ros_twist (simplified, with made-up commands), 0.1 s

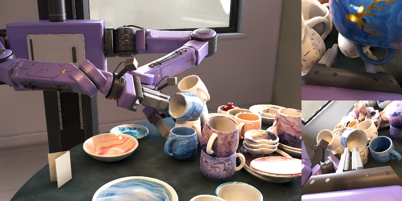R 488 338 135, -19 91 -37, 94 6 -34, 9. L 458 395 23, 55 54 -64, 72 -69 3, 70. Camera 1350 237 414, -95 8 -30, 8 100 0

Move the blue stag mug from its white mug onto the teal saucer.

right_twist: {linear: {x: 0.024, y: -0.014, z: -0.012}, angular: {x: -0.33, y: 0.25, z: -0.41}}
right_gripper: {position: 0.030}
left_twist: {linear: {x: 0.000, y: 0.000, z: 0.000}, angular: {x: 0.00, y: 0.00, z: 0.00}}
left_gripper: {position: 0.069}
